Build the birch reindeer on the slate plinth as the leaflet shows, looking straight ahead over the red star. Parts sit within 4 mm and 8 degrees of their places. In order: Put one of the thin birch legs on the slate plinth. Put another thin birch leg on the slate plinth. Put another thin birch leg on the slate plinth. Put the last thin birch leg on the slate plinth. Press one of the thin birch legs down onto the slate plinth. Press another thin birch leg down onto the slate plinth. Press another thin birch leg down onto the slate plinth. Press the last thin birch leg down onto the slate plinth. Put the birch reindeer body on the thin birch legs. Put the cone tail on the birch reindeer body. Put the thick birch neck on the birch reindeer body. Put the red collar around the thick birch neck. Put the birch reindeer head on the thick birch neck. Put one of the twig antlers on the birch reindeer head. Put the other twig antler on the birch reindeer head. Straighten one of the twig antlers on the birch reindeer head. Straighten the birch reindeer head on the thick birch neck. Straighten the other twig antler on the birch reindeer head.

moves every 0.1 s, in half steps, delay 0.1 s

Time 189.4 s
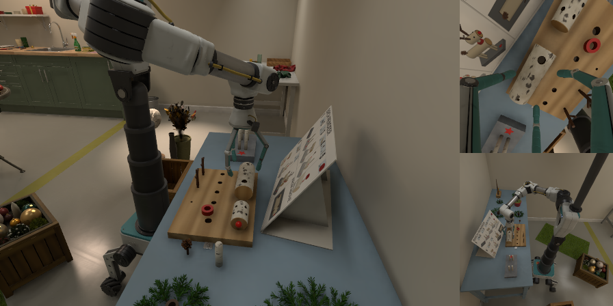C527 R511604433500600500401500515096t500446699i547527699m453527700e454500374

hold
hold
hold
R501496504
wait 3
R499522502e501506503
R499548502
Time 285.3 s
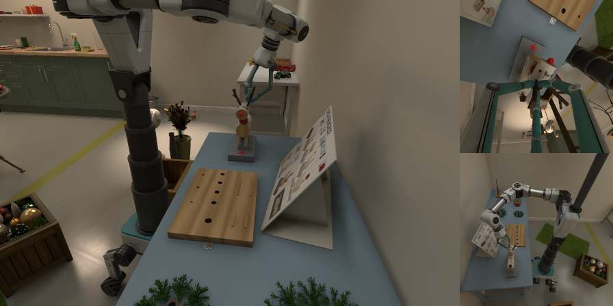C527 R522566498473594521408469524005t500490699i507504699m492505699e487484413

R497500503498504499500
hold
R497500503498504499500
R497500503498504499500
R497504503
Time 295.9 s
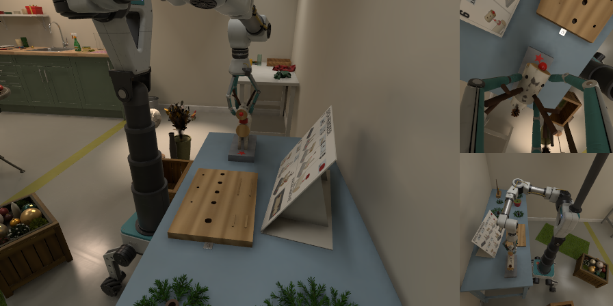C527 R513577499504600509403502524059t500460700i529517699m471517699e486477412

Ri496497500m499500500
Rt500503500i498498500m503498500
Rt500508499i492495498m510494498
Rt500514498i486491496m516490496
Rt500516497i484489495m515490496
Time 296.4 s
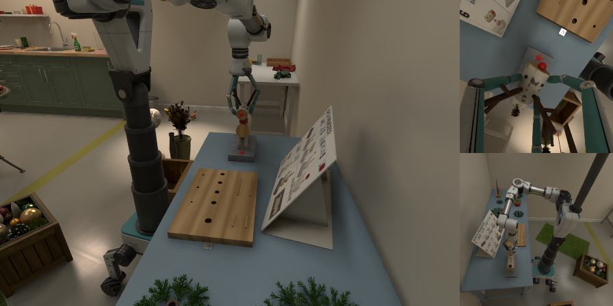C527 R513577499504600509403501524051t500461700i524516699m476516699e486477412

Rt500519496i488488496m511489497
Ri494487497m505489498
Rt500517497i496486498m503488498
Ri497485498m503487498
hold
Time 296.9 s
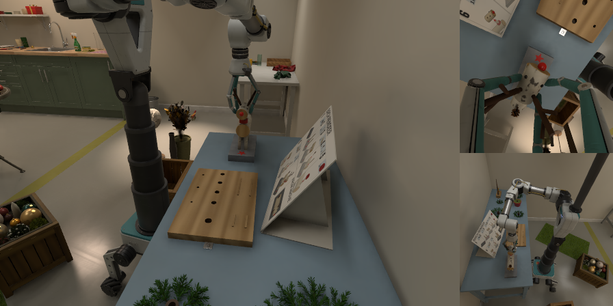C527 R513577499504600509403501524043t500461699i517515698m483514698e486477412

Ri497485497m501487498
hold
Ri498485497m500487498
hold
R498496506494496500500
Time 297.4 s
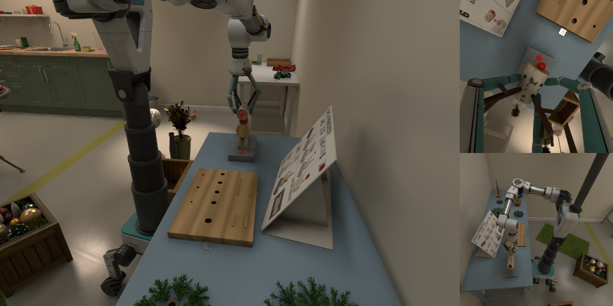C527 R513577499504600509403501524043t500460700i518513698m482513698e486477412

R499492508489490501500
R500490513486486504500
R500492515484486503500
R500494515486490504500
R500498515487494502500
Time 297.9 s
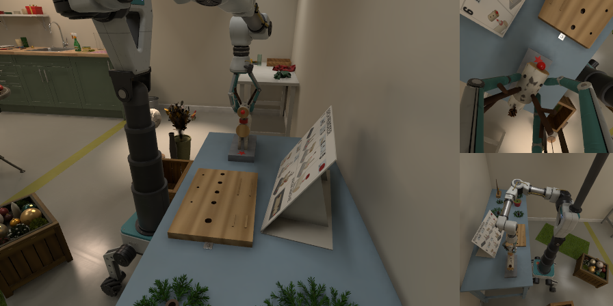C527 R513576500501600501401501517044t500459700i518513698m482513698e488476417

R498500512
R497504510
R496504507
R496504505i498487498m499488499
R495504503503500499500
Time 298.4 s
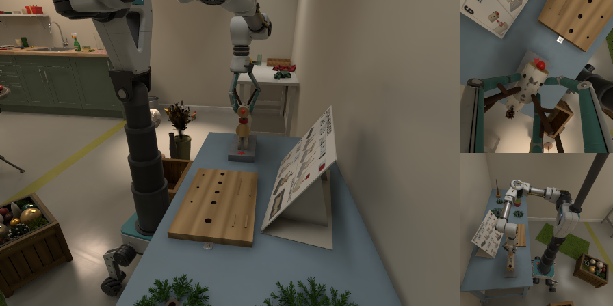C527 R512577500501600496401501515044t500459700i519512698m482512698e490475422

R496502501504500499500
R496500499506500500500
R496500499506500500500
R498500499
hold
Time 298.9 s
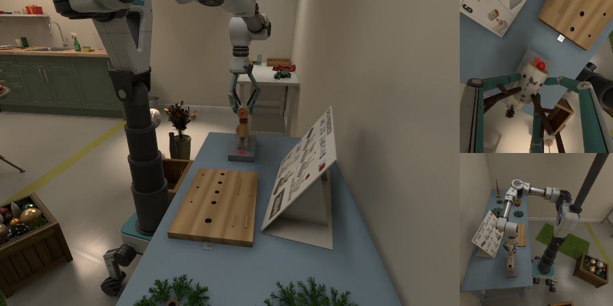C527 R512577500501600500401501515044t500459700i518512698m482512698e489475420

hold
Rt500515498i497493499m501494499
Rt500505500i499497500m500497500
Rt500499500i501500500m499500500
Rt500498500i502500500m498500500
Rt500499500m497501500
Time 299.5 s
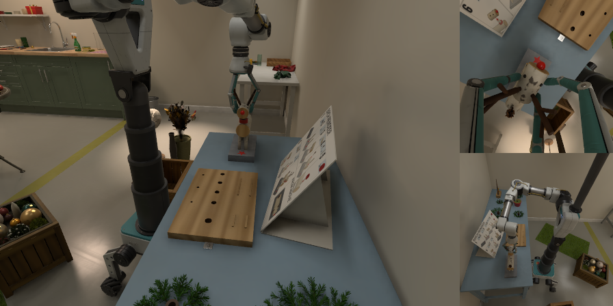C527 R512577500501600500401501515045t500458700i518513698m482513698e489476419

Rt500499500i503501500m497501500
Rt500495500i507503500m493503500
Rt500488500i517509501m483508501
Rt500485500i522511501m478511501
Rt500484500i522512501m478512501
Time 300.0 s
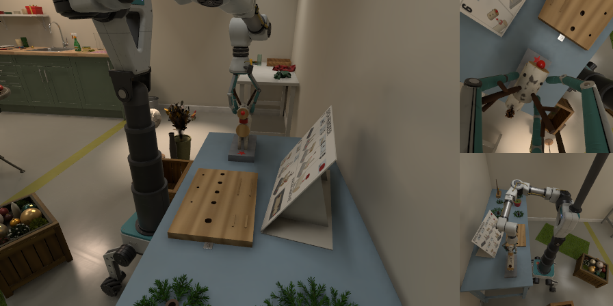C527 R512577500501600500401501515063t500451700i527517699m473517699e489476419

Rt500489500i515508500m485508500
Rt500496500
Rt500501500i504502500
Rt500504500
Rt500504500i501500500
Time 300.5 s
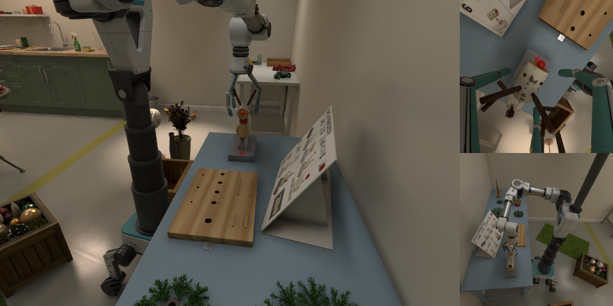C527 R512577500501600500401501515107t500435700i550529700m450529700e489476419

Rt500504500m499500500
R497496501
hold
R499494502
R499488504
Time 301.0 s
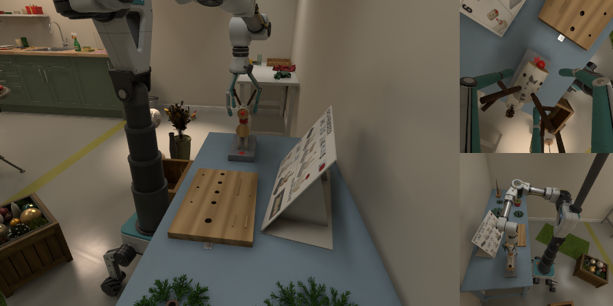C527 R512577500501600500401501515105t500440700i551529700m449529700e489476419

R499478504
R501466503
R504458501e495472496
R508454501
R513452500
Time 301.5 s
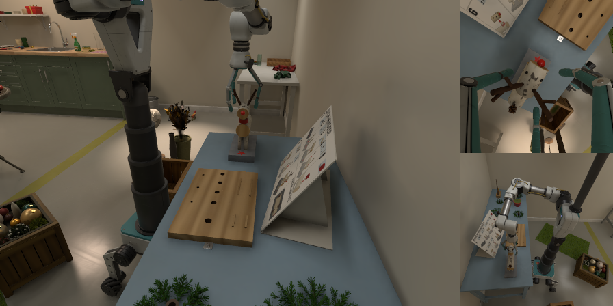C527 R513572500501600500401501515105t500440700i551529700m449529700e489473418

R515446500
R515438500
R510424501
R504412501
R499404502
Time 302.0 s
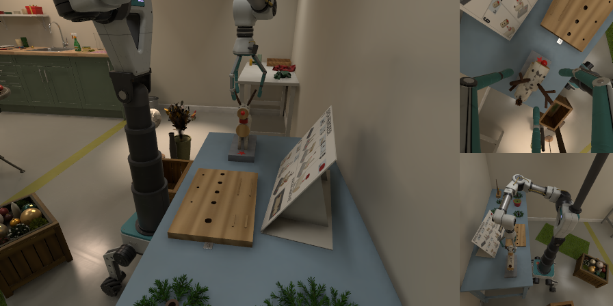C527 R515559499501600500401501515105t500440700i551529700m449529700e487467418

R499404502
R499412504
R499426504
R499450504
hold
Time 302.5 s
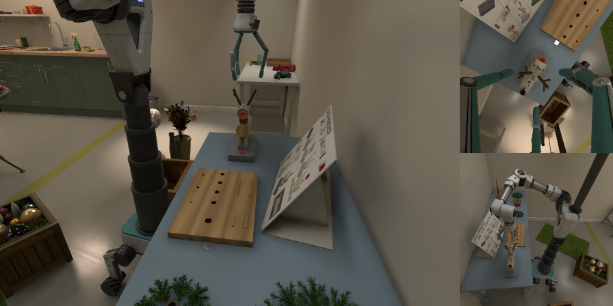C527 R516541499501600500401501515105t500440700i551529700m449529700e485457417

hold
hold
hold
R492492504499500496500t500502500i498499500m502499500
R486486506499502491500t500507500i493496500m507496500
R472494510498506480500t500511500i490494500m510494500
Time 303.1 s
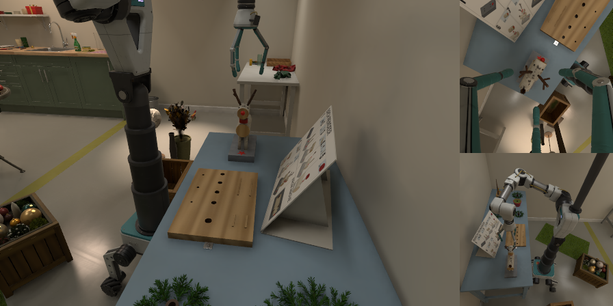C527 R516540499501600500401501515104t500441700i551529700m450529700e484456417

R458510514498508472500t500511500i490494500m510494500
R444530518498510461500t500511500i490494500m510494500
R436542522499512458500t500512500i490494500m511494500
R438548522497514457500t500512500i490494500m511494500
R445550520498512460500t500513500i489494500m511494500e506462567
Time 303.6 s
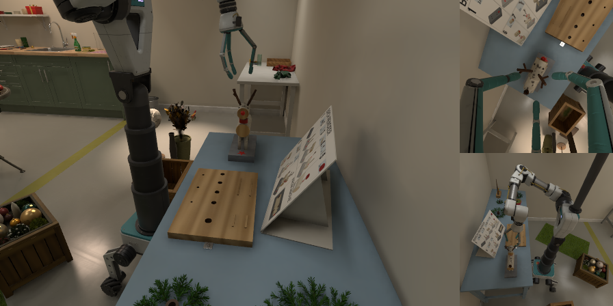C527 R509542501522598498405522521069t500458700i536520700m465520700e482449418

R464550516498510468500t500502500i499499500m501499500
R478546510498506479500t500506498i493496498m507496498
R491532508499504489500t500504500i498499500m502499500
R497516503t500505500i496498500m504498500
Rt500500501i500500501m500500501
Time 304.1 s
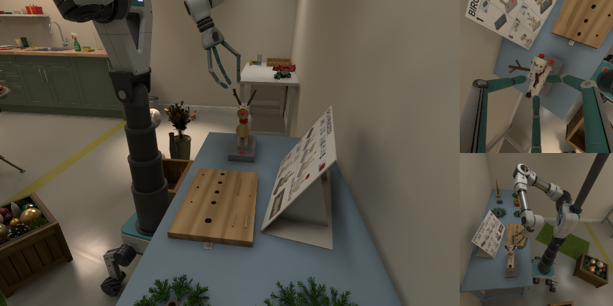C527 R503552504542591495413542526044t500471699i525514699m476514699e484445430

Rt500506498i492495498m508495498
Rt500501500i498499500m501500500
Rt500504499i496498499m504498499
R503506503t500498501i503502501m497502501
R508520502i502501501
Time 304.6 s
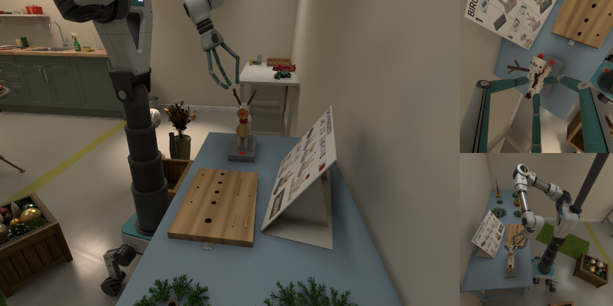C527 R503552504542590495413542526036t500475699i521512699m479512699e484445430

R515534500
R519546500501498498500
R523550499
R523552499e513530506
R523550499
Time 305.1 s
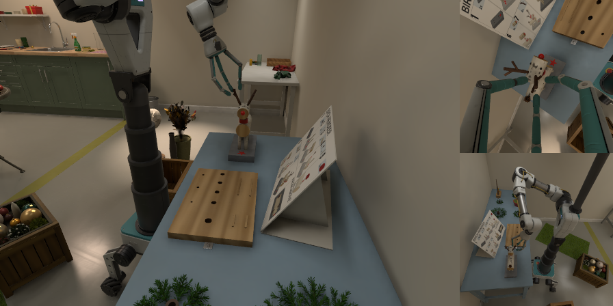C527 R506559503543590495413543526040t500474699i523513700m478513699e486450431

R523548501
R516538501
R510522503
hold
hold
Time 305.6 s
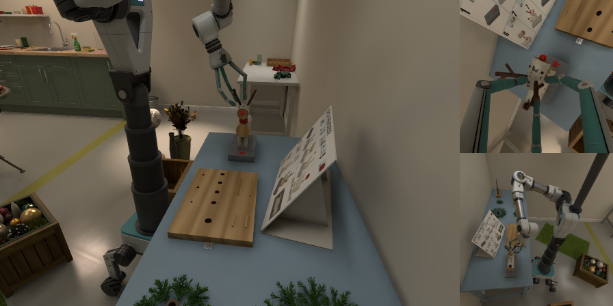C527 R510568503543590495413543526040t500474699i523513700m478513699e489455432

hold
Rt500506500i495497500m504498500
Rt500511500i490494500m509495500
Rt500512500i489494500m510494500
Rt500512500i489494500m510494500
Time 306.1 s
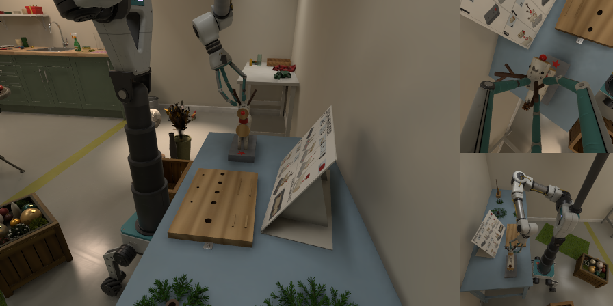C527 R510569503543590495413543526025t500482700i516509700m483510699e489455432

Rt500505500i495497500m504498500
Rt500504500i496498500m504498500
Rt500502499i497498498m502499499
Rt500505498i494496497m505497498
hold
